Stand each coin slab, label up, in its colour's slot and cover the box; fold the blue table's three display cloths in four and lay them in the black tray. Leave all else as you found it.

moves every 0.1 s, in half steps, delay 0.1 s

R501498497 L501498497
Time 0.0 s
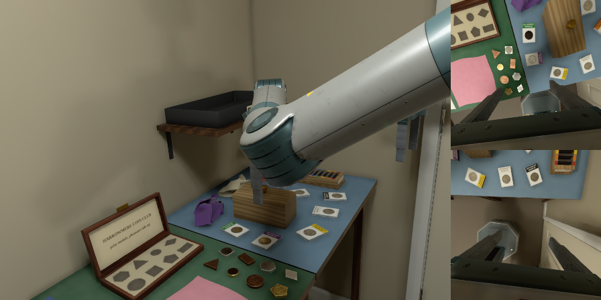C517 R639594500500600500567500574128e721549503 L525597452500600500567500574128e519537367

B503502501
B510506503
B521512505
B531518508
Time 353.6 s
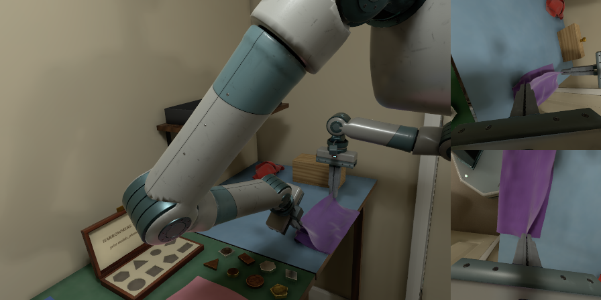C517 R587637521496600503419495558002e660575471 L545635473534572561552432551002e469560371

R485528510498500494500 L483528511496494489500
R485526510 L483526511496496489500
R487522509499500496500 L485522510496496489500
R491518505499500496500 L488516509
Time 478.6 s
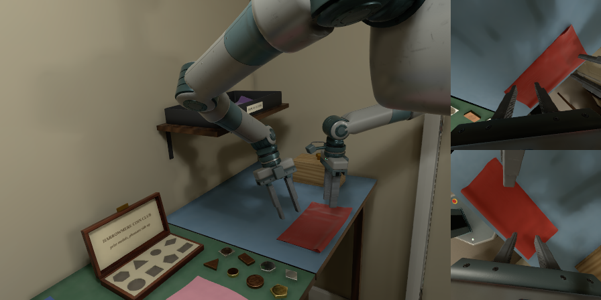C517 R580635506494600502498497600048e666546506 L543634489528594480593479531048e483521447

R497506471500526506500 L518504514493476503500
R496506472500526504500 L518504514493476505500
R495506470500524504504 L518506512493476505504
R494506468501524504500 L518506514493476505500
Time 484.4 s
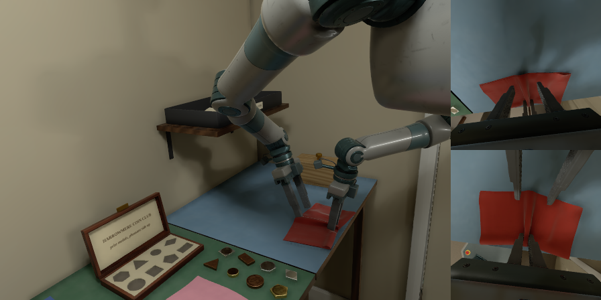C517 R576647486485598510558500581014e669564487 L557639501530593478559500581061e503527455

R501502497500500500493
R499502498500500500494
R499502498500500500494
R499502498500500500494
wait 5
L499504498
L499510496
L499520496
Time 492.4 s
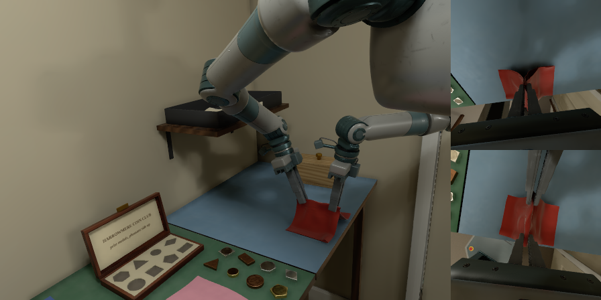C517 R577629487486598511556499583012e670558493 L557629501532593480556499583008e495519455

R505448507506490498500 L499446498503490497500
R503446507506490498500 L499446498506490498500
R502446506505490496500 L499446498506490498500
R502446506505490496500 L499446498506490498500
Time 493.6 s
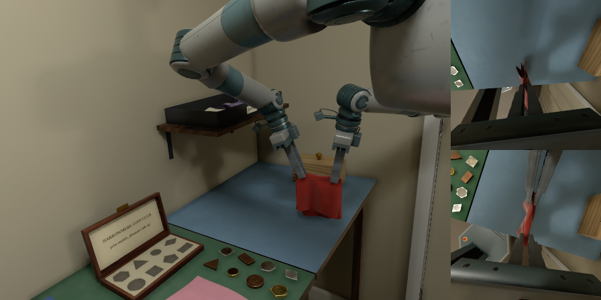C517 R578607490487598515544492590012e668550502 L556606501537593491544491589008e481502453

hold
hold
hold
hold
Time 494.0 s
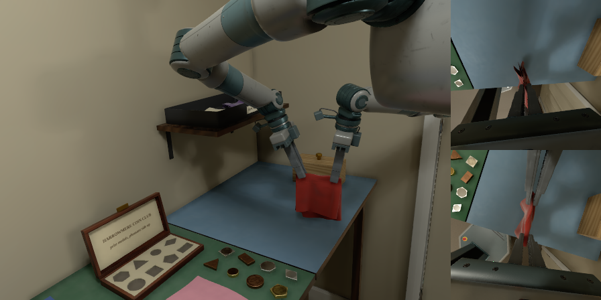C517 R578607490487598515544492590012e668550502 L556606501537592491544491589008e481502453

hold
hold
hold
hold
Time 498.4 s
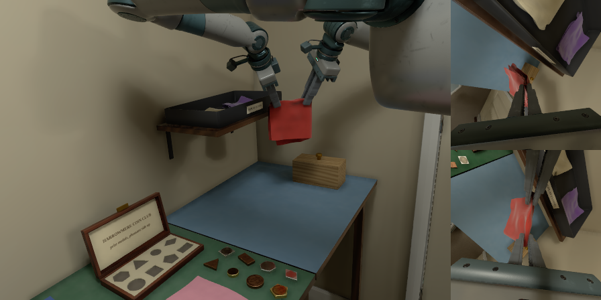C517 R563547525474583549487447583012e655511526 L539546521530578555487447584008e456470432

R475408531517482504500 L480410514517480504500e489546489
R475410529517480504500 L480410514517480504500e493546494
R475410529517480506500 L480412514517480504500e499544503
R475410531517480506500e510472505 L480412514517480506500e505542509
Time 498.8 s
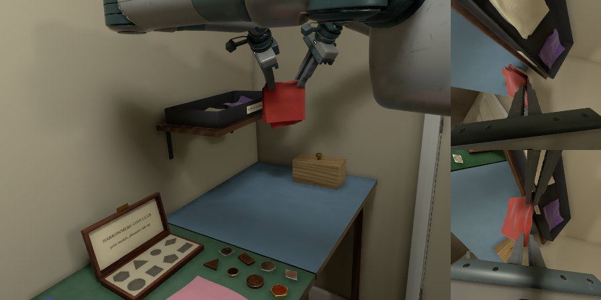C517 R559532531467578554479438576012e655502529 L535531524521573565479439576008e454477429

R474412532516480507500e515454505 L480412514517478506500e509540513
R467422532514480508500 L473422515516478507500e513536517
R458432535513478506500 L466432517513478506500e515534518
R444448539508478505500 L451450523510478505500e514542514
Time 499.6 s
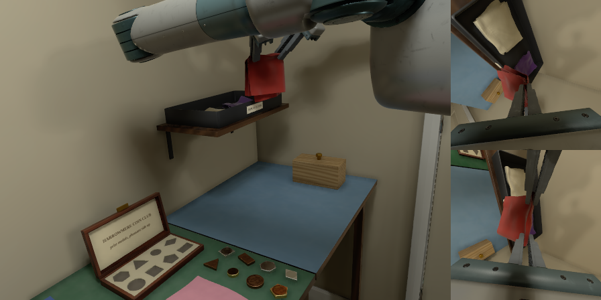C517 R543510545449568552465428559012e655491530 L522510532499564577465428560008e457491433

R413486546503474503500 L426486531503474501500e528566517
R413486546503474503500 L426488531503474503500e534562521
R411488547501474504500 L426490531503474503500e536562521
R410492545501476504500 L425494529503474501500e536552521
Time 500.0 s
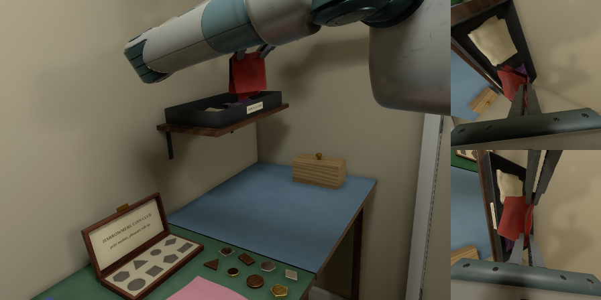C517 R528508554441567545457427553012e648490531 L509508538487563576457427553008e462502435

R410498545501476502500 L423500528501474502500
R409504542500476500500 L425504527500474500500
R412510538500476500500 L426508526500474500500
R424510531500480500500 L438508522500478500500
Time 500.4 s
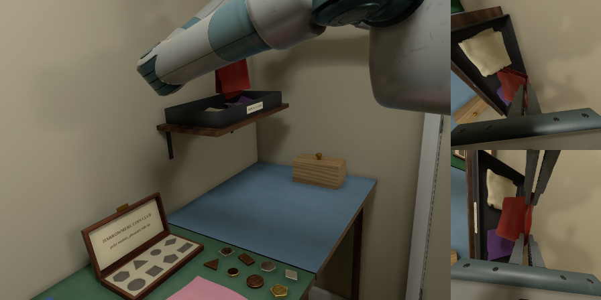C517 R513507562434567535450426546011e638489531 L496508544475563574450427546008e466508438

R443510524500484500500 L452506514500482500500e512508510
R466506513 L472502506e512510508
hold
R497498499
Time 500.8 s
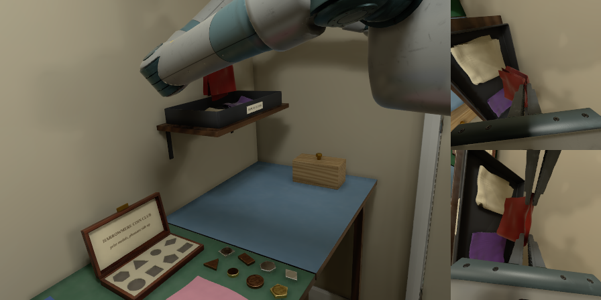C517 R502509568431567528445427540011e628489529 L487509548468563570445427541008e468509439

hold
L501498497
hold
hold
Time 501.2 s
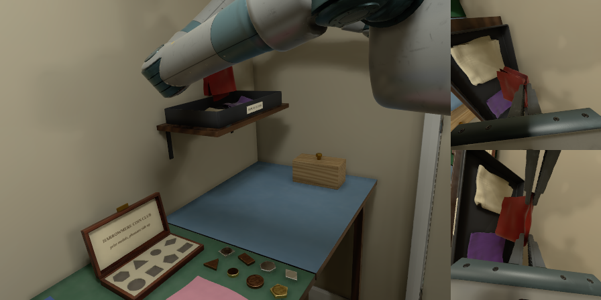C517 R501509568431567528445427540011e627489529 L487509548467563570445427540008e468509439

hold
hold
hold
hold
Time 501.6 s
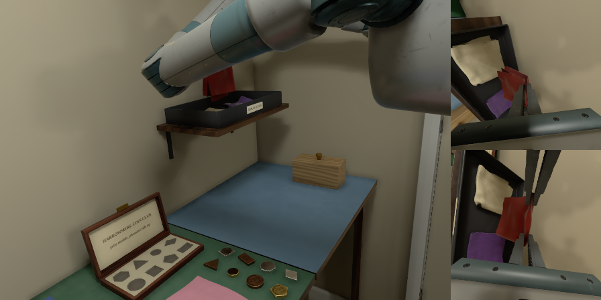C517 R501510568431567528445427540011e627489529 L487509548467563570445427540008e468509439

hold
hold
hold
hold
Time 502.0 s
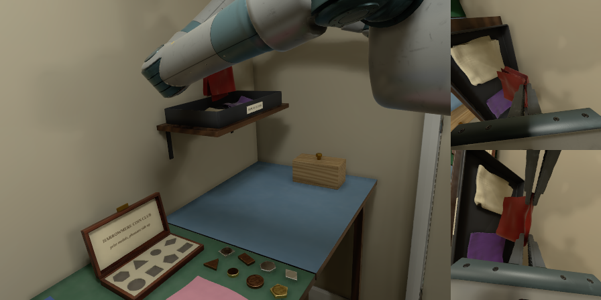C517 R501509568431567528445427540011e627489529 L487509548467563570445427540008e468509439

hold
hold
hold
hold
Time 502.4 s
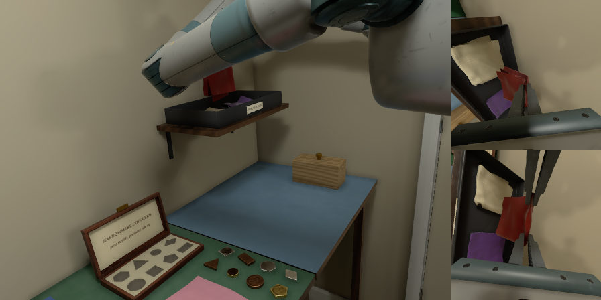C517 R501509568431567528445427540011e627489529 L487509548467563570445427540008e468509439

hold
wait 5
R499502498 L497502499
R494508502 L494508502499500498500
R490516506499500498500 L489516504
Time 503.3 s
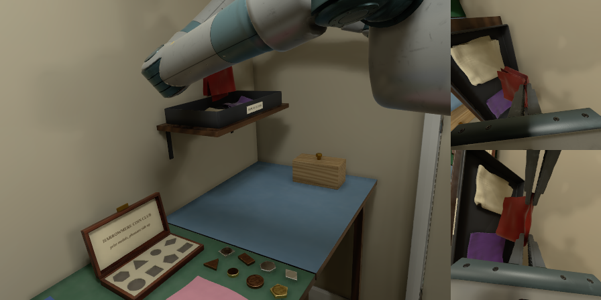C517 R501510568431567528445427540011e627489529 L487509548467563570445427540008e468509439

R486520508499500496500 L486520508499500496500
R483524511 L482524509
R482524509499500496500 L480524510497500497500
R483524511499500496500 L480524510497500497500
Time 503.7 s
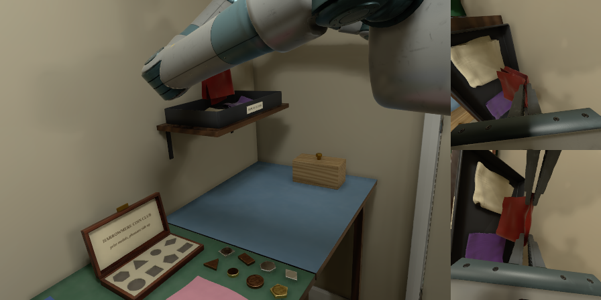C517 R499513570432568527444428541011e624490529 L484513550469564570444428541008e468511439

R483522511499500496500 L480522510
R481520512497500497500 L481520512499500496500
R479516512497502497500 L479518512499500496500
R478512515497502497500 L477514513498500494500
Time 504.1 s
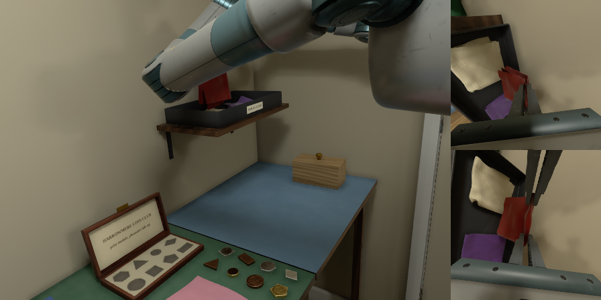C517 R495518572434570526442430542011e619491527 L481517552470566569442430542008e468512438

R476508516498500494500 L476510516496500495500
R476506516498500494500 L474506516496500495500e504488509
R474502516498500494500 L474502516496500495500e502482510
R474500516 L472500517
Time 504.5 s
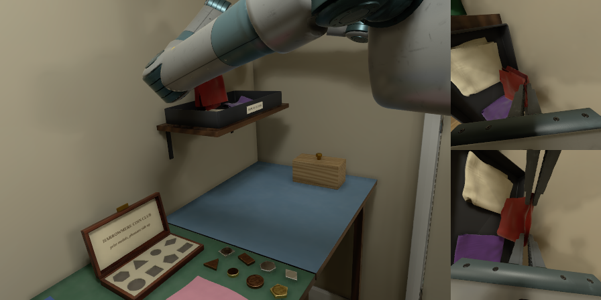C517 R491520575436572524440432543011e611489525 L477520555472569567440433544008e469512439

R476498516499502496500 L474498516499498496500
R479498512499502496500 L477498513499500496500
R485498510 L485498510
R493500505499500498500 L491498504497500499500
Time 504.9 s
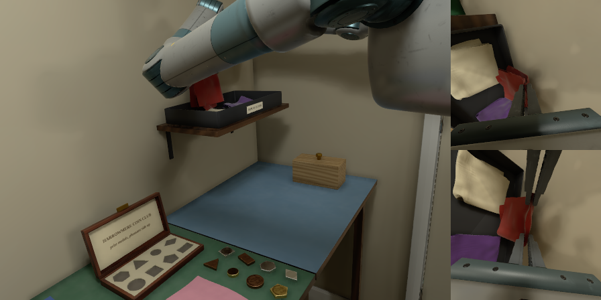C517 R486520579437574523439435545011e602487522 L472520559474570566438435544008e469509440

hold
L502496499
hold
R503496497
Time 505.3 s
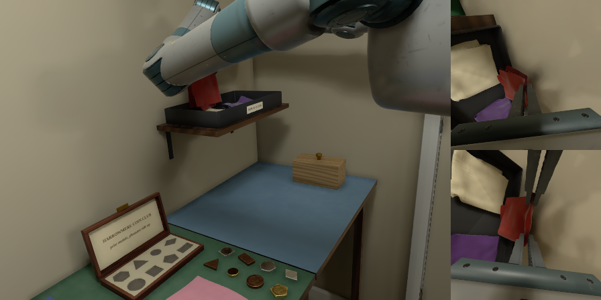C517 R485521580438575523438435545011e599486521 L470521560474571565438436545008e469509441

hold
hold
hold
hold
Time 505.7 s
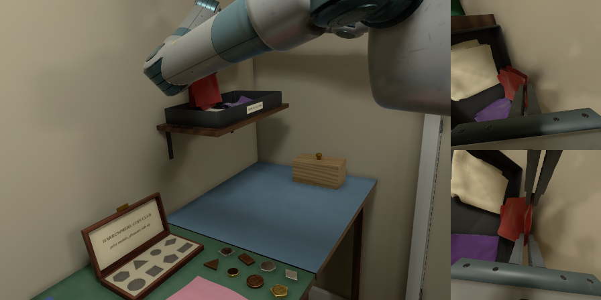C517 R485521580438575523438435545011e599485521 L471520560474571565438436545008e469509441

hold
R510496494 L508498493
R515498490499500498500 L513498489
R524500484 L521500483499500498500
R529504480497500497500 L526504479
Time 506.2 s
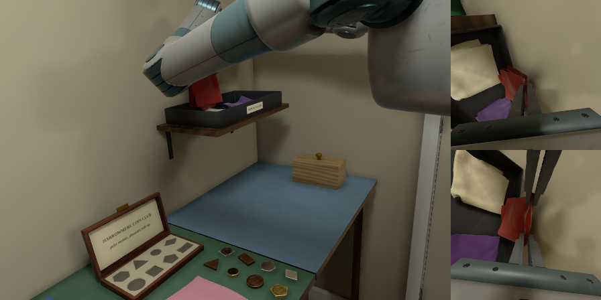C517 R486521579438575523438436545011e600486521 L472521559474571565438436545008e469509441

R532510477 L530510478499500496500
R530516478497500497500 L528516478
R529522480 L527520481497500497500
R525524482497500497500 L525524482497500497500
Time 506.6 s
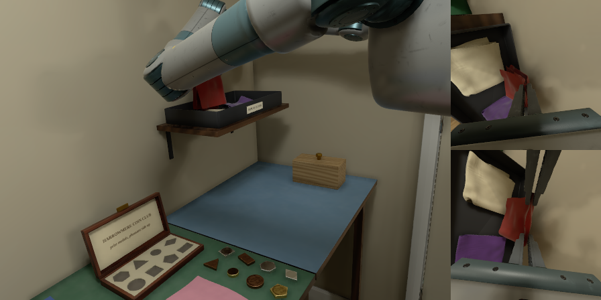C517 R490523575440577522437437546011e606488524 L476523555475572565437437546008e469512439

R525526482496500495500 L525526482496500495500e503512497
R524524480496500495500 L525526482496500495500
R523520482 L521520483
R520514486499500496500 L518516485497500497500
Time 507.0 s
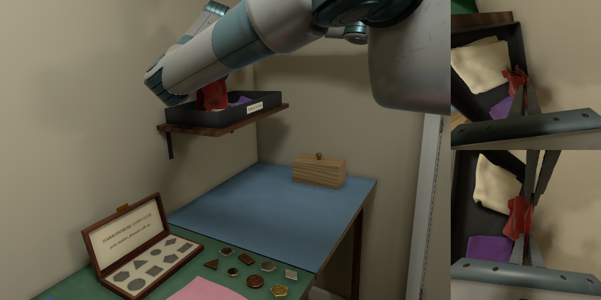C517 R494527573441578520436440547011e610491525 L480527553477574563435440547008e469514438

hold
R507502495
R503500497
hold
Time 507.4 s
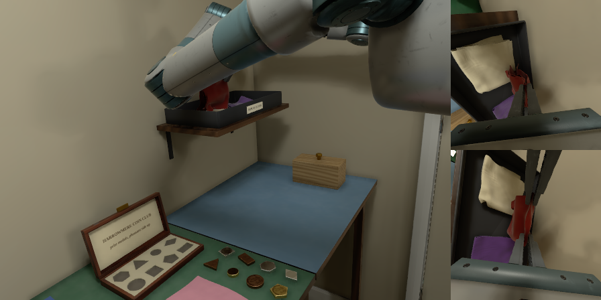C517 R496529572443579520435441547011e612492525 L482529552478575563435441548008e469516438

hold
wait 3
R506496498 L503496497
hold
hold
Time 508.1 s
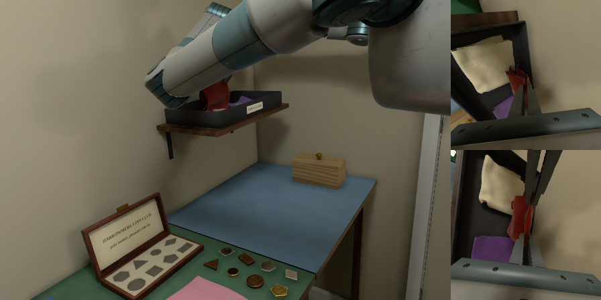C517 R496529572443579520435441547011e612492525 L482529552478575562435441548008e469516438

L503498497
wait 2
R501490497 L501492497
R502482499501500502500 L499484498501500502500
R502470499501500504500e496482501 L499472498503500503500
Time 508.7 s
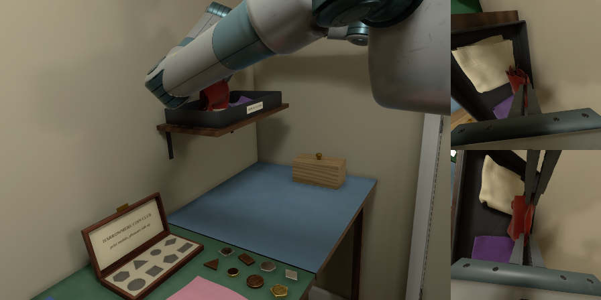C517 R496529572443579520435441547011e613492525 L482529552478575562435441548008e469516438

R502464499502500506500 L499464498
R501458497504500505500 L499458498504498505500
R499462498 L497458499
R494466502503500503500 L494466502502500506500
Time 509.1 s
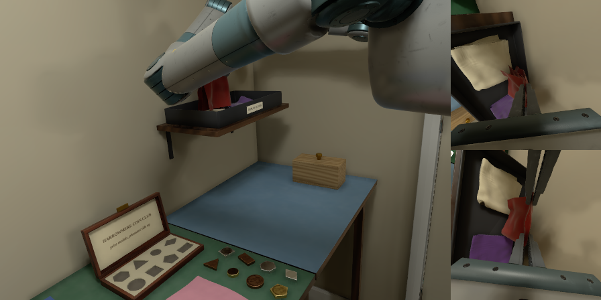C517 R496523572441578521436439546011e614489526 L482523552476573564436439546006e469514439

R490474506 L490474506501500504500
R481484512501500504500 L481484512
R476492516 L474492516501500502490
R473498519 L470498518e500488504
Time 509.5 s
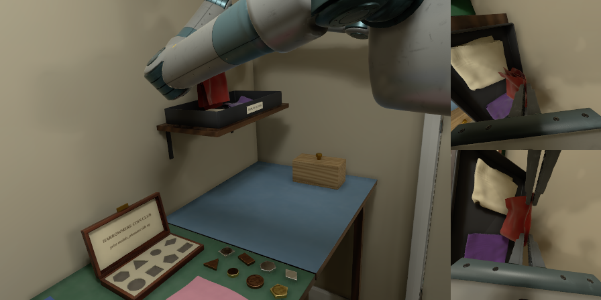C517 R494519574439577522437437546011e612487526 L479519554475572564437437546005e469511440

R470502518 L469502519e500488504
R471504520 L469504519e501490504
R470504518 L469504519e505492507
R471504520 L470504518e505492509
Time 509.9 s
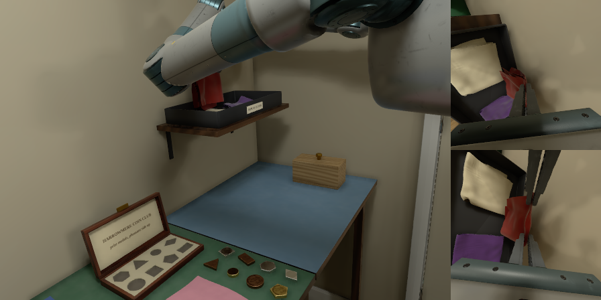C517 R488520578439576521437437546011e605486523 L474520558475572564437437546005e469509441

R473504519 L470506518
R476504516 L476504516
R483504511 L481504512
hold
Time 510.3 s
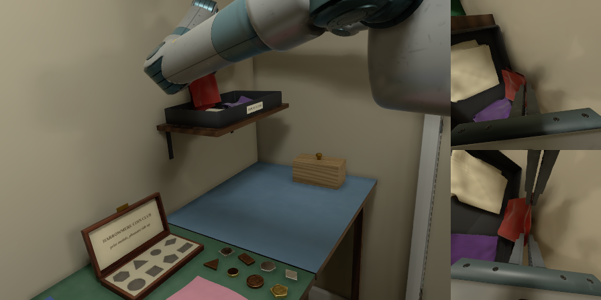C517 R483521581439576521437437546011e595484519 L469521561475572564437437546005e469508441

hold
hold
hold
hold
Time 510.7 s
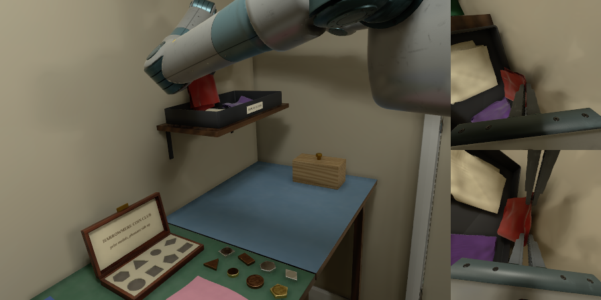C517 R482522582439576522437437546011e592483517 L468521562475572565437437546005e470508442

R503498497
hold
L501498497
hold
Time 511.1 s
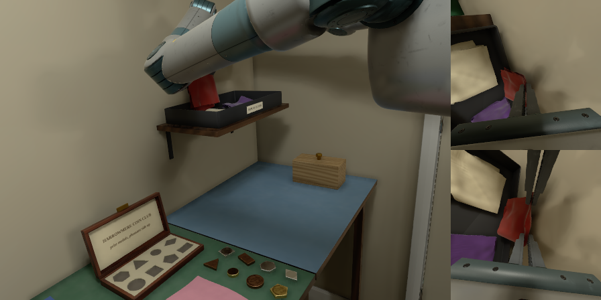C517 R482522582439576522437437546011e592483517 L468522562475572565437437546005e470508442

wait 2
R507504495 L503504497
R507510495 L503512497
R509520495 L505520496
R510524492 L509524495
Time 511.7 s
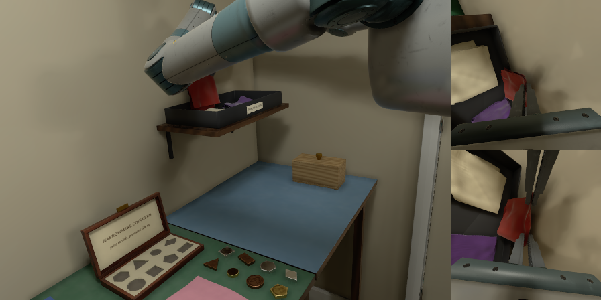C517 R482523582439576522437437546011e592484517 L468523562475572565437437546005e470508441

R517522487 L515520488
R525514482 L523514482
R534508476 L530508478
R537506473499500498500 L532506477
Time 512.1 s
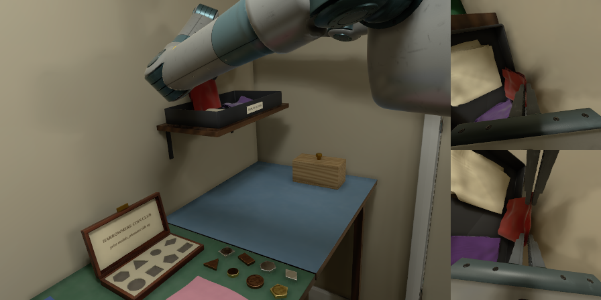C517 R484527580439576522437437546011e597487519 L470527560475572565437437546005e470512440

R536506476 L534506476499500498500e500510496
R534508476499500496500 L534508476499500496500e500508496
R534510476497500497500 L531510475
R533510474497500497500 L531512475496500495500
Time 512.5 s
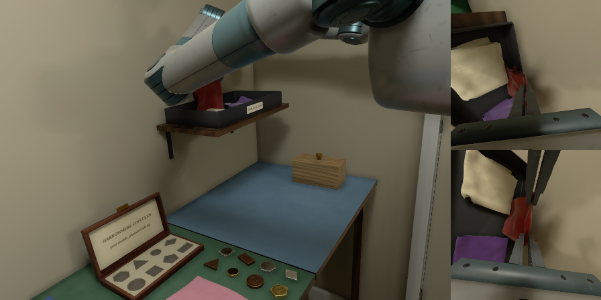C517 R490528576440577522437438546011e605491523 L476528556476572565437438546005e469514439

R534510476496500495500 L532512477496500495500
R532510477496500495500 L532512477496500495500
R532514477496500495500 L532514477496500495500
R532516477495500493500 L530516478496500495500
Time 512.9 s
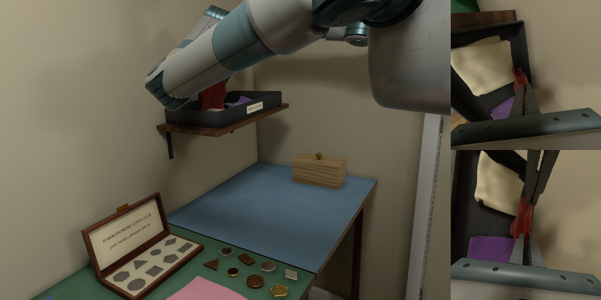C517 R495531573442579520435440547011e611493525 L481531553478574563435440547005e469516438

R532516477495500493500 L530516478495500493500
R530514478495500493500e515498505 L528514478495500493500
R527514481496500495500e510502505 L524512480496500495500
R520508484e508500503 L520508484497500497500
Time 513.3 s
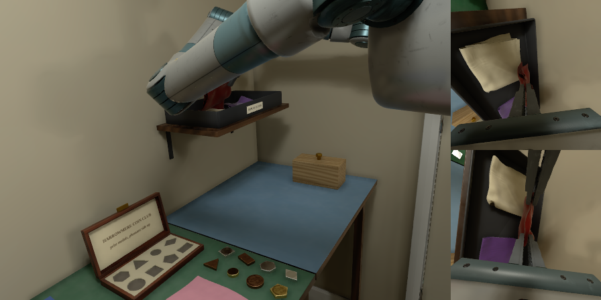C517 R500534569445581518433444549011e615494526 L485534549481577561433444549005e470519437

R513504491e500506500 L513504489
R508502493499500498500e493502498
hold
hold
